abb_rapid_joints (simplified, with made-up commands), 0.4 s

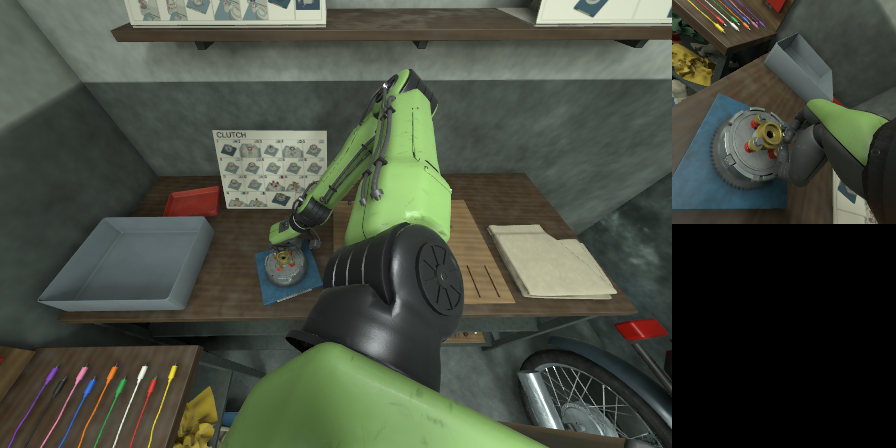R joints -53 101 121 -21 76, 371 -349 96, 4 -11 -99, 90 43 -2, 5, tips 18 32 106, 18 62 108, 7 44 74, -10 40 66. Torso joints 805. Base. Head -66 52. Camera 80 -69 703, 25 -56 -79, -91 -41 0
MoveAbsJ [-52.7,100.6,121.0,-21.0,75.9], v10, fine, tool0;
g_MoveTo 5.5;
Set_thumb [17.8,32.3,106.4];
Set_index [18.4,61.5,108.4];
Set_middle [6.6,44.0,74.1];
Set_ring [-9.9,40.2,65.8];
Set_torso [804.9];
Set_base [0.0,0.0,0.0];
Set_head [-66.0,52.1];

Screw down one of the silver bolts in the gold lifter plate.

MoveAbsJ [-52.7,100.7,120.9,-20.9,76.0], v10, fine, tool0;
g_MoveTo 0.0;
Set_thumb [16.8,37.3,106.4];
Set_index [18.3,56.5,107.4];
Set_middle [6.6,44.0,74.3];
Set_ring [-9.9,40.2,65.9];
